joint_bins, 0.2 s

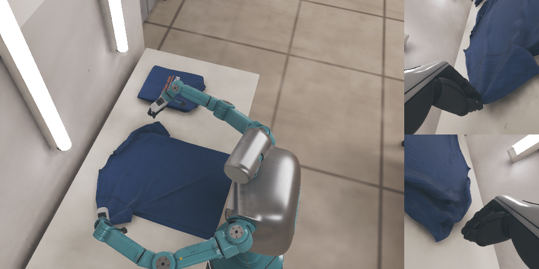R joints 73 40 -34 48 87 -67 -71, 697 -382 59, 29 0 -96, 55 82 17, 0, tips 14 46 123, 22 50 125, 4 47 124. L joints 85 37 -64 56 95 -58 -51, 699 260 59, 17 0 -99, -54 83 -9, 0, tips 15 -36 125, 21 -50 125, 5 -49 125. Torso joints 207. Base. Camera 152 769 1726, 13 -55 -83, -96 -28 4

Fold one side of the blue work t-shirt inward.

123 126 134 123 131 141 121 0 126 122 130 129 132 130 127 130 129 125 127 131 119 130 132 119 0 128 128 128 128 128 128 128 128 128 128 128 128 128
